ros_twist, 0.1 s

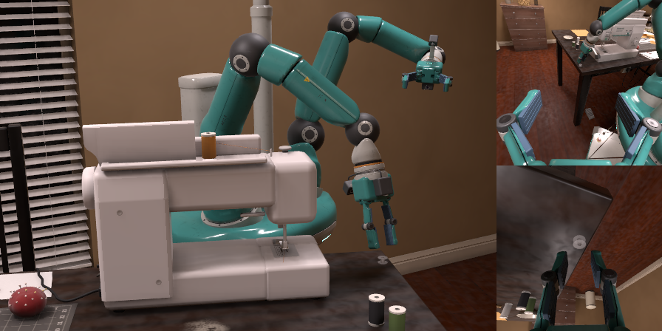R 536 -213 50, 30 -14 -95, 41 91 0, 32. L 372 315 302, 33 -91 -24, -93 -36 7, 96. Camera 1196 -1438 542, -62 75 -23, 77 63 -3

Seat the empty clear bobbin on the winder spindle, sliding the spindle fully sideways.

right_twist: {linear: {x: 0.013, y: -0.005, z: -0.079}, angular: {x: 0.00, y: 0.00, z: 0.00}}
right_gripper: {position: 0.032}
left_twist: {linear: {x: 0.000, y: 0.000, z: 0.000}, angular: {x: 0.00, y: 0.00, z: 0.00}}
left_gripper: {position: 0.096}
